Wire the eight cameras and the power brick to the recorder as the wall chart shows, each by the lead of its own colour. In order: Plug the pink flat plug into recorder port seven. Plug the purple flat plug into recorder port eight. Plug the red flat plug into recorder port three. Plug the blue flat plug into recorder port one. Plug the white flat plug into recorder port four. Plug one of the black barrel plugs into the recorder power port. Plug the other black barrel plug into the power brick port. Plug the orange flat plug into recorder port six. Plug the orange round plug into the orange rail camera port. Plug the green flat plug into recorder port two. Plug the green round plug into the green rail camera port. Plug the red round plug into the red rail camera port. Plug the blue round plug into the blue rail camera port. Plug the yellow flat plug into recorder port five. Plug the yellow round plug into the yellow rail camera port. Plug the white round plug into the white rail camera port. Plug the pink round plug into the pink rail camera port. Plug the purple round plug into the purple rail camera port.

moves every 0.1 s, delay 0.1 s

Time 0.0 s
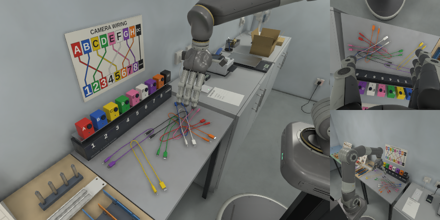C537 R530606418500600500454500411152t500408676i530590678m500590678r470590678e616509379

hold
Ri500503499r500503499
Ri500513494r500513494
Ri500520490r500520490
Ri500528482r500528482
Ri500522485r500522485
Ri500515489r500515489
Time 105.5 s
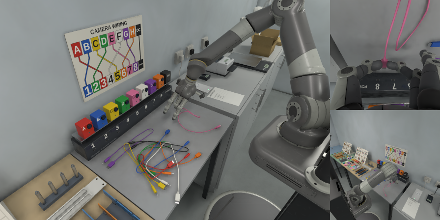C537 R520664472475596511444495417009t500482658i530600674m500514661r470598675e613537450

R458505501500492499500e474522514
R450510503500490499500i500497501r500498500e465529516
R458512507500493499500t500510494m500484491r500499500e469528513
R472511511501497500500t500512493m500482489
R484507510t500513492m500479487
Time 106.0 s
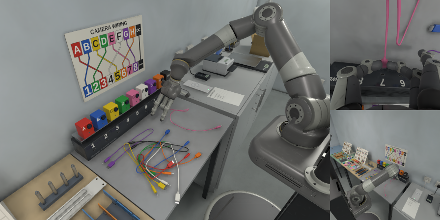C537 R498668474475597507455495411009t500482659i530595676m500514661r470594676e598551457

R491503507t500514491m500478486
Rt500513492m500479487
Rt500510494i500498501m500484491r500498501
R500500500i500499501m500486492r500499501
hold
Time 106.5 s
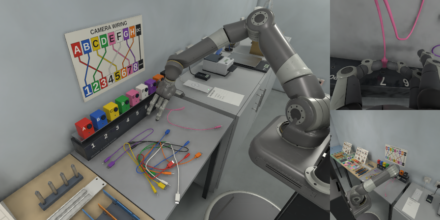C537 R495669477475596508455496411009t500481659i530594676m500514660r470594676e596553457

R500500500
hold
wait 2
R496499503501499499500
R492498505502499499500
R492499504501500499500
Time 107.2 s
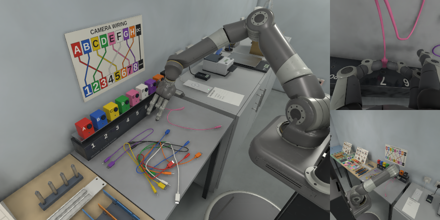C537 R493669478475596509456497410009t500482659i530594677m500514660r470594677e594553457

R495500504
R496500504
R496500503
R496499502
R497500502
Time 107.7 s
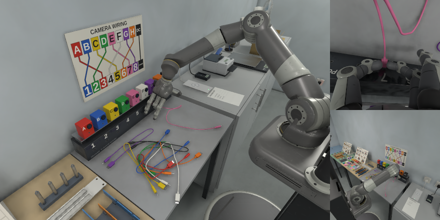C537 R490669480476597509456498410009t500482659i530594677m500514660r470594677e592555457

R496500503501500500500t500511493i500501499m500483490r500501499
R495500504t500513492m500481488
R494499504t500514491m500478486
R494499505t500516490m500476484
Rt500518489m500474482
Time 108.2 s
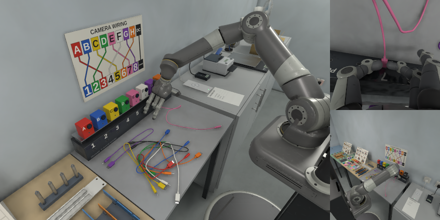C537 R490669480476597510456498410009t500482659i530595676m500514660r470594676e591555457

Rt500518488m500472481
R496500503
hold
hold
hold
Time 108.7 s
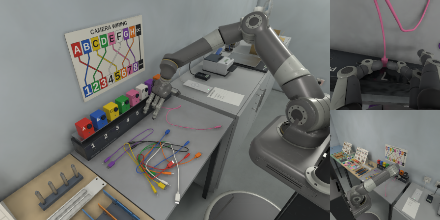C537 R489669481476597510457499410008t500482659i530595676m500514660r470595676e591556457

hold
Rt500514492m500478487
Rt500505497m500492496
Rt500499500m500501500
Rt500497500m500502500
Rt500496500m500504500
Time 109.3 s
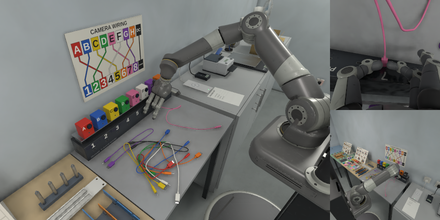C537 R489669481476597510457499410009t500482658i530595676m500515661r470595676e591556457

Rt500496500m500504500
hold
hold
R498500501499503501500
R507501496497508503500r500499501
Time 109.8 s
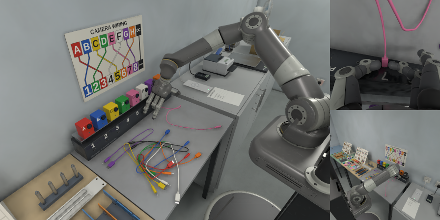C537 R489669481476597509458498409017t500478658i530595676m500519661r470595676e591556458

R515503491495512505500
R513505492496509504500r500498501
R506508496t500505500i500530481m500495500r500529481
R501508499t500506500m500494500
R500506500r500526482
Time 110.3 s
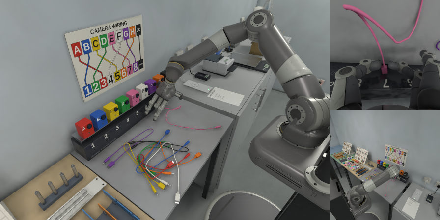C537 R494673478472596507448491415011t500481658i530616664m500515661r470615665e596554458

R500502499t500504499m500494499r500510492
R498500498t500504500m500494500
R496499498m500494500
R495499499t500499500m500498500
R495498500500499500500t500506496i500499501m500489493r500497503
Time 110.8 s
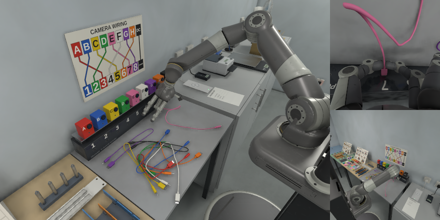C537 R493673477472596507448491415002t500484659i530624657m500510661r470625657e595555458

R494498501500498500500t500513492i500495504m500479486r500493506
R493498502500498500500t500519489i500491507m500473480r500493506
R491498502500498500500t500518490i500492507r500492506
R489498502501497500500t500517490i500492506r500492506
R488499503501497501500i500492506m500475482r500492506
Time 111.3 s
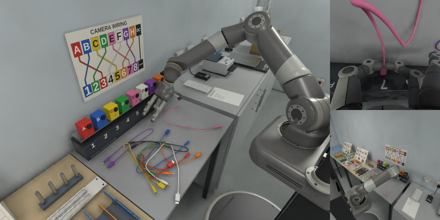C537 R491672478472596507450492414000t500485657i530616665m500507659r470615664e594556458

R490499502i500492505r500492505
R490497503i500492505r500492505
R490498503500497500500i500492505r500492505
Ri500492505r500492505
Rr500492504
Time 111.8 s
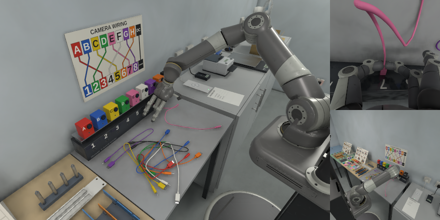C537 R491673478472596506451491414000t500486656i530604673m500508659r470604672e594556459

hold
Rt500516491i500499500r500498501
R493498502501499500500t500510494i500506496m500483488r500507497
R496499502501500500500t500500499i500517489m500499497r500518489e501501501
R498499501500500500500t500492501i500520486m500511500r500518488
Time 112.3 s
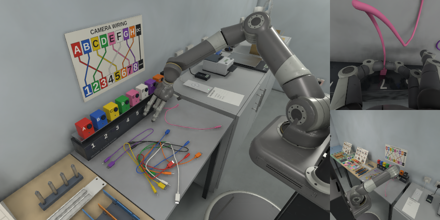C537 R491673478472596507449492414000t500485657i530606671m500508659r470605671e594556459

R499499501500500500500t500492502i500519486m500514501r500514490
R500499501t500491502m500514501r500513490
R502500500500500499500t500493502m500507501
R502499500t500497500m500501500
R501497500t500501500
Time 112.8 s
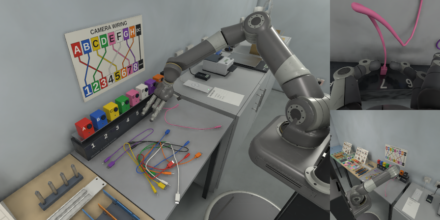C537 R491672478472596507449492414023t500475658i530625657m500522660r470624657e595556459

R502491499500501500500
R503485498
R504481496500501500500
R505482496
R503489497
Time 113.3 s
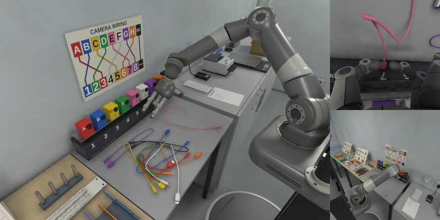C537 R493665476472596508448492415020t500477658i530625657m500521660r470625657e598550456

hold
hold
hold
hold
R500500497500499500500m500499500
R500500492499496500500t500504498i500498502m500494498r500498502
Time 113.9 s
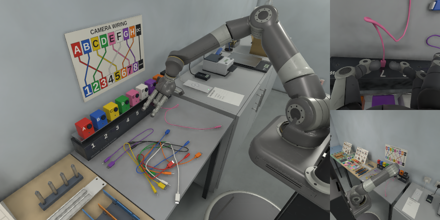C537 R493664476472596508448492415020t500477658i530625657m500521660r470625657e598549456

R501499484499492499500t500501499i500499500m500498499r500499500
R501499476499487498500t500505498i500497502m500493497r500497502
R500499466498477497500t500501500i500501499m500499500r500500499
R500500459498468495500t500503499i500501499m500495499r500501499
R498500457498463494500t500499501i500506495m500503502r500506494e490514506
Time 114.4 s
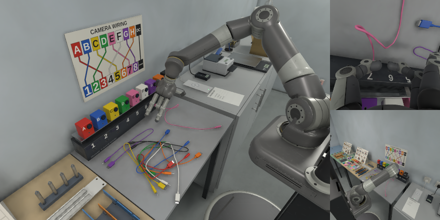C537 R494663463475597498475491404011t500481657i530619662m500515658r470618663e598551457

R493499456498461493500e481517504
R486500457499460493500m500504502
R480500459500460493500
R473501460501463494500
R470503463502468495500
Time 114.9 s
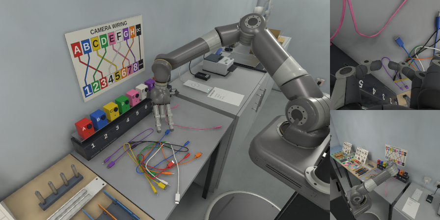C537 R487663439495599485547489412014t500480658i530624657m500518660r470619662e580559454

R475508473502478497500
R484513483501489498500
R493512493
R498509498
R500504499500500501500
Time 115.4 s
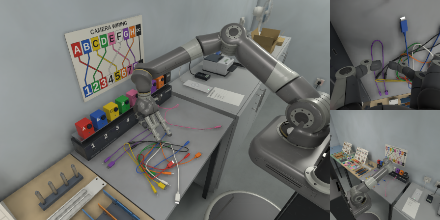C537 R478669428504599486569487429015t500480658i530624657m500518660r470619662e567565448

hold
hold
hold
hold
R500508500
R500516500e497511504
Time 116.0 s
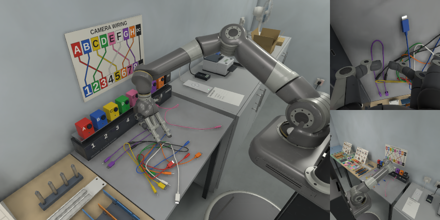C537 R478669428503599486569488429015t500480658i530624657m500518660r470619662e567566449

R500518500e497512504
R500514501e498508502
R501511500e498506501
R500508500e499504501
R500505500e499503501
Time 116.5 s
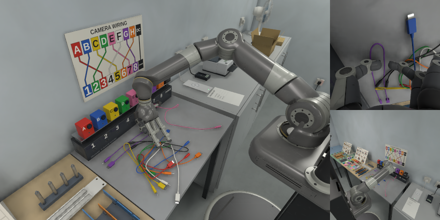C537 R478678428503599486569488429015t500480658i530624657m500518660r470619662e566570450

R500503500e499503501
hold
hold
Rt500505500m500496500
Rt500506500m500495500
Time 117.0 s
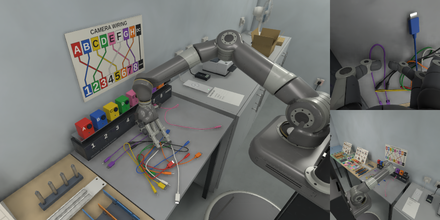C537 R478679428503599486569488429015t500480658i530624657m500518660r470619662e566571450

hold
Rt500504500m500495500
Rt500503500m500495500
Rt500503500m500495500
Rt500504500m500495500
